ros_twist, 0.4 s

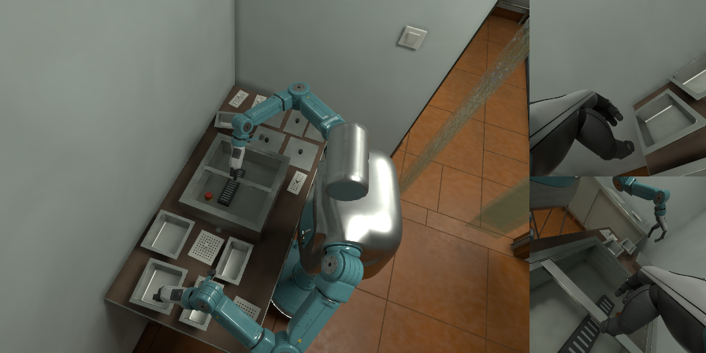R 433 -211 183, 0 -4 -100, 17 98 -4, 34, tips 15 14 126, 16 82 127, 6 44 88. L 576 337 208, 20 0 -98, -98 0 -20, 41, tips 15 -19 124, 21 -75 126, 4 -75 125. Base. Camera 322 548 1426, -1 -52 -86, -99 -11 7

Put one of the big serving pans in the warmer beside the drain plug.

right_twist: {linear: {x: 0.000, y: 0.000, z: 0.000}, angular: {x: 0.00, y: 0.00, z: 0.00}}
right_gripper: {position: 0.096}
right_thumb: {thumb_x: 0.003, thumb_y: -0.034, thumb_z: -0.006}
right_index: {index_x: 0.009, index_y: 0.034, index_z: -0.007}
right_middle: {middle_x: 0.000, middle_y: 0.115, middle_z: 0.040}
left_twist: {linear: {x: 0.000, y: 0.000, z: 0.000}, angular: {x: 0.00, y: 0.00, z: 0.00}}
left_gripper: {position: 0.041}
left_thumb: {thumb_x: 0.000, thumb_y: 0.000, thumb_z: 0.000}
left_index: {index_x: 0.000, index_y: 0.000, index_z: 0.000}
left_middle: {middle_x: 0.000, middle_y: 0.000, middle_z: 0.000}
cmd_vel: {linear: {x: 0.000, y: 0.000}, angular: {z: 0.000}}
